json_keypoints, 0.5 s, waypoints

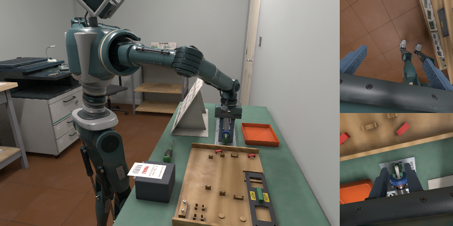R 383 -501 84, 0 0 -100, -65 76 0, 32. L 367 328 270, 0 0 -100, 0 -100 0, 110. Base. Camera -402 -1090 532, 58 73 -35, 78 -62 -1
{"right": {"points": [382.8, -501.4, 204.3, 399.4, -521.1, 84.3, 365.8, -481.7, 84.4]}, "left": {"points": [366.6, 327.9, 390.3, 366.9, 262.7, 270.4, 366.8, 392.7, 270.1]}, "base": [0.0, 0.0, 0.000]}

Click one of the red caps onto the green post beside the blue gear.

{"right": {"points": [315.4, -523.7, 173.9, 343.5, -535.6, 53.8, 286.6, -511.4, 54.1]}, "left": {"points": [367.0, 327.8, 390.4, 367.3, 262.6, 270.5, 367.2, 392.6, 270.3]}}
